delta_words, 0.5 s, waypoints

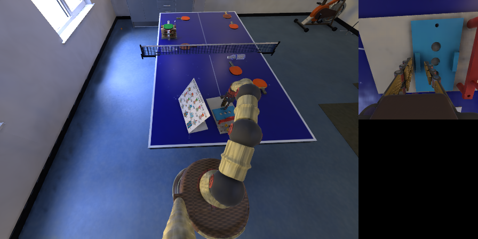R 452 986 703, 0 100 1, 21 1 -98, 34. Base. Head -3 60. Camera 1038, 0 87 49, 100 0 0

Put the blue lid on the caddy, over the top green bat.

R down 10 away 1 ccw 1 open 1 B500500500
